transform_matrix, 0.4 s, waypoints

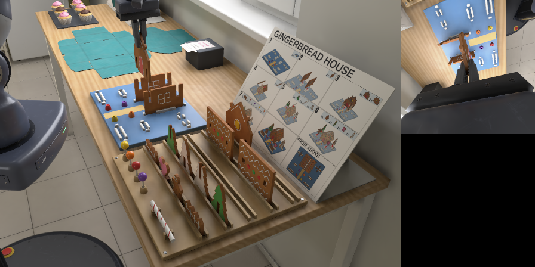R 331 342 215, 0 0 -100, -86 -51 0, 7. Base. Camera 578 -691 620, -6 82 -57, 100 8 1
matrix: 0.510 -0.860 0.000 0.331 -0.860 -0.510 0.001 0.342 -0.001 -0.001 -1.000 0.215; gripper: 0.007
base: 0.000 0.000 0.000

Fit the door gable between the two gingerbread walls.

matrix: 0.510 -0.860 0.000 0.331 -0.860 -0.510 0.002 0.342 -0.002 -0.001 -1.000 0.156
